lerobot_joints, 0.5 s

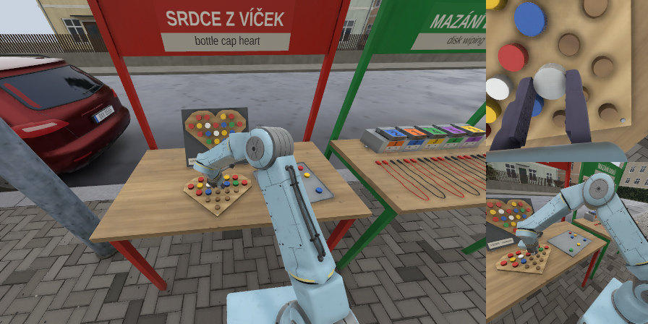R joints -12 44 28 93 -68 64 -87, 588 224 73, 24 -26 -94, -72 -70 1, 30. Torso joints 508. Base. Camera 26 176 658, 78 -8 -62, -10 -100 0
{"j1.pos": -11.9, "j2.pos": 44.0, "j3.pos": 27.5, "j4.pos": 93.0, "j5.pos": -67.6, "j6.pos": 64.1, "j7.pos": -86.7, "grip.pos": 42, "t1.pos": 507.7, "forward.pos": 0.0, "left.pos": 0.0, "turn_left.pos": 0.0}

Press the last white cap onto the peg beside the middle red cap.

{"j1.pos": -14.0, "j2.pos": 46.0, "j3.pos": 27.1, "j4.pos": 90.6, "j5.pos": -68.0, "j6.pos": 64.9, "j7.pos": -86.3, "grip.pos": 2, "t1.pos": 507.7, "forward.pos": 0.0, "left.pos": 0.0, "turn_left.pos": 0.0}
